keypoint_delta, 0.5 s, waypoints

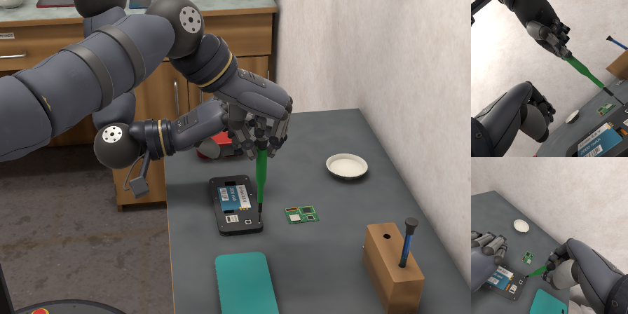R 34 467 716, 4 100 -2, 99 -4 15, 2, tips 16 35 124, 17 59 125, 6 45 63, -10 43 56, -22 42 50. L 32 530 830, 85 49 19, -51 86 6, 0, tips 21 -44 80, 18 -48 125, 6 -43 74, -10 -40 67, -22 -39 60. Base. Camera 1489, 0 56 83, 100 1 0

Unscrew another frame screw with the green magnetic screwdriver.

R501504497509500497488500518t503526489i504474488m500500500r500499500l501499501 L501500500500501500500501500t500500499i500501500m500500500r500500500l500500500 B501500500
